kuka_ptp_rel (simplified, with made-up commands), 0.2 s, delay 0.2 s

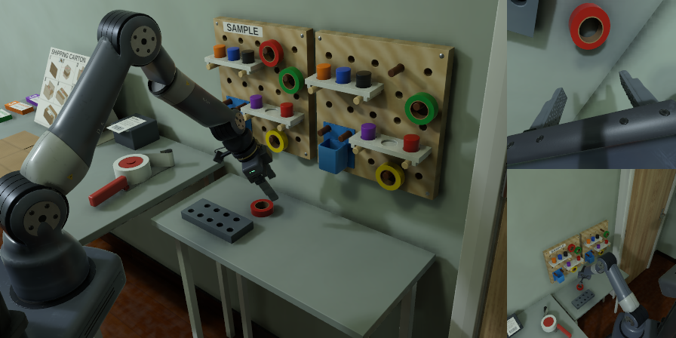R joints 34 53 82 -30 22 70, 516 -363 101, 24 -39 -89, 96 22 16, 80. Torso joints 501. Camera -618 -588 793, 85 20 -48, 19 -98 -8

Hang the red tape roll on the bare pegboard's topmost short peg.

PTP_REL {A1 -1.33, A2 3.23, A3 -4.21, A4 3.70, A5 5.04, A6 -3.24}
